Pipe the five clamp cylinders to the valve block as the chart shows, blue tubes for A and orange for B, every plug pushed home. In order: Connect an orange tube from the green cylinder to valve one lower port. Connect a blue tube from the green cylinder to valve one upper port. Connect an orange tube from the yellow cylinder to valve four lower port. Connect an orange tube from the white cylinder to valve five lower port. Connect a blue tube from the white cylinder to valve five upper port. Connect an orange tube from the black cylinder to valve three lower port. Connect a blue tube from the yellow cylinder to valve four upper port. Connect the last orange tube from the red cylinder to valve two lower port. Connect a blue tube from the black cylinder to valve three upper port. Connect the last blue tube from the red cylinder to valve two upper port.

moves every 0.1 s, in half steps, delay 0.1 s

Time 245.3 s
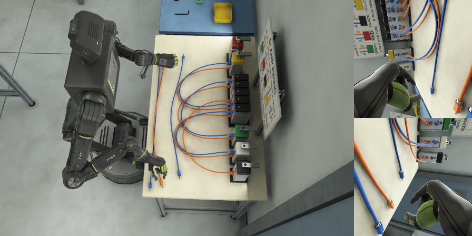C565 R479884348515562423599497516013t515527624i515566625m506543574r490540566l478539560e383855343 L492879517534562571408503540013t515473624i515433625m506457574r491460566l479461559e402875540

R500504500500492500500 L447526519500466500500
R502502499 L461520515500474500500
R502502499500496500500 L475514511500482500500
L490508506
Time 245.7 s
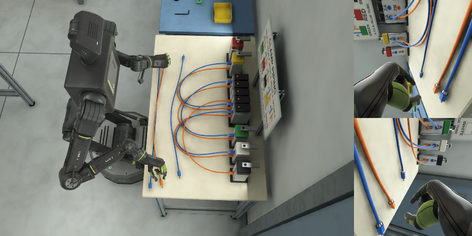C565 R479885348519562424598496521013t515527624i515566625m506543574r490540566l478539560e381852341 L481884521517562577402504519013t515473624i515433625m506457574r491460566l479461559e392876532

R501498502
L501500502
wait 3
R503500503 L504500502
L504502502
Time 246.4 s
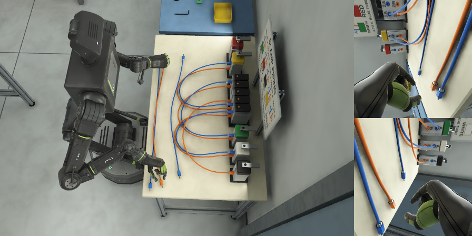C565 R479885348519562424598496522013t515527624i515566625m506543574r490540566l478539560e381851340 L480885521516562577402504517013t515473624i515433625m506457574r491460566l478461559e390876531

R503498503
hold
hold
hold
R501512507498498501500t500503500i500498500l500500499 L499512490500498500500t500495500i500504500
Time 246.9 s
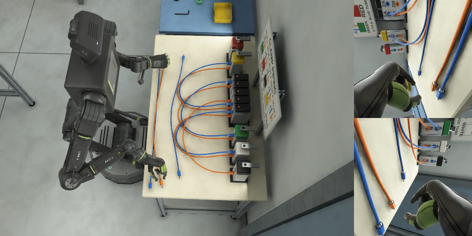C565 R479885348519562424598496522013t515527624i515566625m506543574r490540566l478539560e381851341 L480885521516562577402504517013t515473624i515433625m506457574r491460566l478461559e391876531

R499528514498496501500t501508498i501492498m500500498r500500498l501500498 L500528479
R497544515t500503499i500497499m500500499r500500499l501500500 L499544474501498502500t500495500i500504500
R496552514500498500500t501508498i501492498m500500498r500500498l500500499e492514518 L499550480501496502500t500498499
R499546508500498500500t500499501i500501501m500500501r500500501l500500501 L498544489t500493498i501507498m500500499r500500499l500500499
